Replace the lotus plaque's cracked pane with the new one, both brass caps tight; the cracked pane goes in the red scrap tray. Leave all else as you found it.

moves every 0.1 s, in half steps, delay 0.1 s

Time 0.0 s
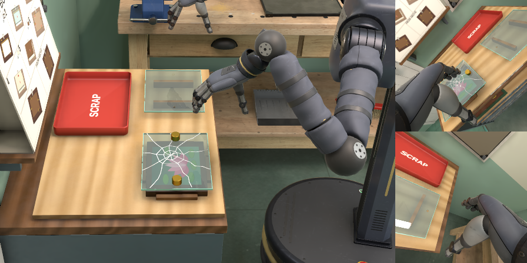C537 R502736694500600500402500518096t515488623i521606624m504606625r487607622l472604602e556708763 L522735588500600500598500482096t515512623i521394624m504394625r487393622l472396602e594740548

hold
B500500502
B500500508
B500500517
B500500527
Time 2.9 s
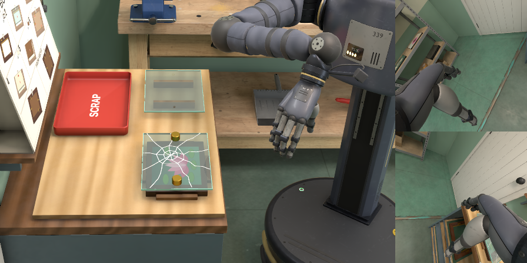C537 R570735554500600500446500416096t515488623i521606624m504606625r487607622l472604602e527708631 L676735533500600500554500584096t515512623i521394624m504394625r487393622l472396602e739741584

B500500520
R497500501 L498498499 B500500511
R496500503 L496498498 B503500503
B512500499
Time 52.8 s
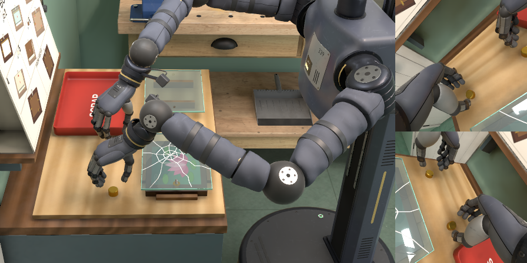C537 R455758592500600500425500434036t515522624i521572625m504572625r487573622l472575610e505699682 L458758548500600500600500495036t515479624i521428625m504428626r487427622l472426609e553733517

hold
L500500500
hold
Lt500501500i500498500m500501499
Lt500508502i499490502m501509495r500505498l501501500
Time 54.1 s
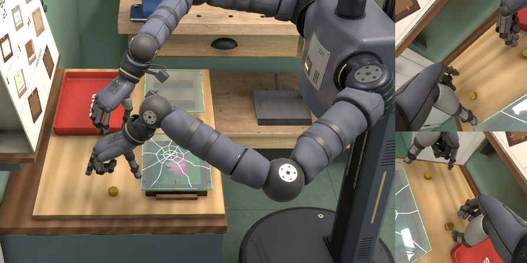C537 R455757592500600500425500434036t515522624i521572625m504572625r487573622l472575610e505699682 L458757548500600500600500495071t515512623i515395624m506457575r490460568l478461561e553733517

hold
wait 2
Rt500496501i499505501m500496498r500499500
Rt500486502i498516502m500483487r501487493l501494499
Rt500475501i496526500m501474469r502471475l505475489
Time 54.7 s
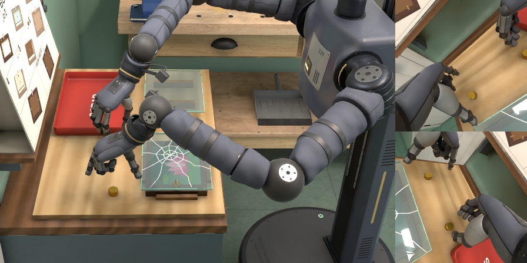C537 R455757592500600500425500434040t515517625i520579627m504566621r488569620l472573609e505699682 L458757548500600500600500495071t515512623i515395624m506457574r490460566l479461559e553733517

Rt500472498i495526497m502477460r502469455l507465470
Rt500479497i496517496m502488467r502483458l505473455
Rr501495474l502490463
Rm500499493r500500491l500499483
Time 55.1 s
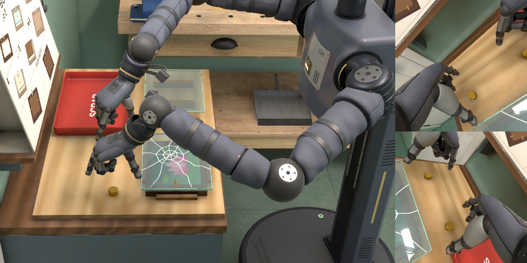C537 R455757592500600500425500434070t515488623i515605624m506543579r490540572l479538566e505699682 L458757548500600500600500495071t515512623i515395624m506457574r490460566l479461559e553733517

Rm500501496l501500497
Rm500501497r500501496l500501497
Rr500500498l500500498
Rr500500498
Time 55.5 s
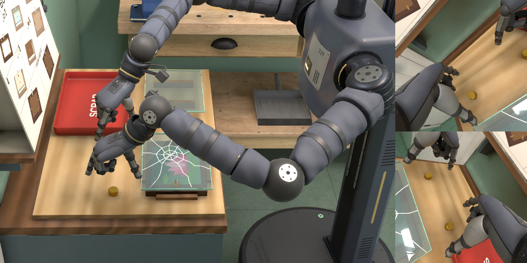C537 R455757592500600500425500434072t515487623i515605624m506543575r490539568l479538560e505699682 L458757548500600500600500495071t515512623i515395624m506457574r490460566l479461559e553733517

Rr500500498l500500499
R504498500t501506502i500488502r500501498 L503498499t500495502i500511502
R510498503500506500500t501512502i500482502 L511498496t500489502i500517502
R521500508500512500500i500484501 L523500494500498500500t500488501i500516501
R538500513502520501500t500511500i500488500 L540500491500496500500t500489500i500511500
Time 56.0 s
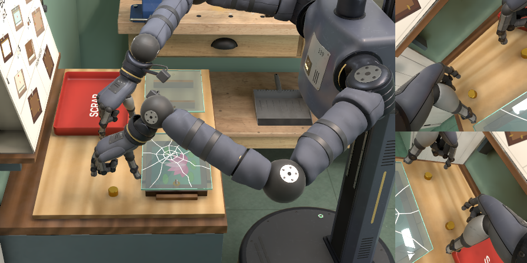C537 R457757593500600500422500438054t516498625i515589625m506543575r490540566l479539559e505697683 L460757547500600500600500495055t515504625i515410626m506457574r490460566l479461559e554734516

R555498516502526501500t500509499i500495500 L555498489500496500500i500510500
R562498520500530500500t500509499i500495500 L563498487500496500500i500504500
R565498522500532500500t500511500i500495500 L568498485500494500500t500497498i500504500
R565498522500534500500t500503500i500494500m500500499 L568498485t500491500i500503500
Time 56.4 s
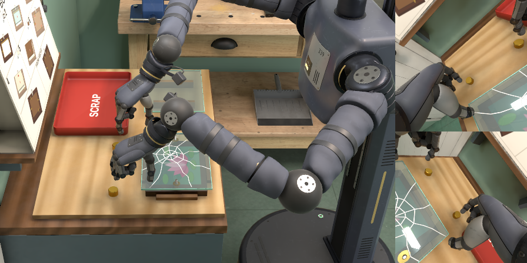C537 R470757597500600500411500455039t516509624i515582625m506543575r490540566l479539559e506692687 L473757545499600500600501499044t515496624i515418626m506457574r490460566l479461559e564735508

R566500520500534500500i500499500 L568500485501496498500t500498500i500502500
R566500520501534498500t499500500i500498500 L566500484501494498500t500494500i500508499m500500498r500500499l500499499
R565500522501534498500t500508499i501492499m500500499r500500499l500500499 L565500486t500497500i500501500m500499500r499500500l500499500
R562498520501532498500t500504500i499500500m500500501r500500501l501500500e506478483 L563498487500496500500t500496500i500499500m500500501r499500500
